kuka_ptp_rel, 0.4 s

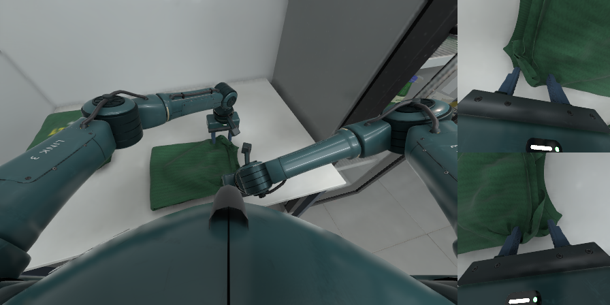R joints 77 23 -115 119 -146 69 100, 381 -23 841, 44 17 -88, 24 -97 -6, 55. L joints 76 1 -98 48 79 -76 64, 570 28 843, 6 7 -100, -24 97 6, 55. Torso joints 431. Base. Head 0 52. Camera 104 0 1351, 61 0 -79, 0 -100 0

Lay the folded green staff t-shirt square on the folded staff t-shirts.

R: PTP_REL {A1 -0.04, A2 -0.35, A3 -0.09, A4 0.06, A5 -0.43, A6 0.72, A7 0.25}
L: PTP_REL {A1 0.08, A2 0.40, A3 0.20, A4 0.47, A5 0.08, A6 0.05, A7 0.03}
